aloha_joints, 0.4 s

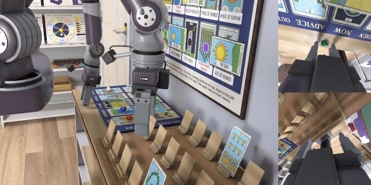R joints 34 2 37 105 0 36 -4, 324 -365 211, -1 0 -100, -49 -87 0, 94. L joints 11 26 52 99 -10 17 -2, 288 244 35, -23 0 -97, -1 -100 0, 42. Torso joints 754. Base. Camera 109 -901 481, 33 88 -34, 94 -34 2
[0.194, 0.448, 0.900, 1.731, -0.170, 0.288, -0.039, 0.45, 0.588, 0.035, 0.652, 1.838, -0.006, 0.623, -0.067, 1.00, 0.754, 0.000, 0.000, 0.000]

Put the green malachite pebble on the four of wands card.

[0.201, 0.475, 0.914, 1.718, -0.174, 0.256, -0.051, 0.20, 0.589, 0.035, 0.652, 1.838, -0.006, 0.623, -0.067, 1.00, 0.754, 0.000, 0.000, 0.000]
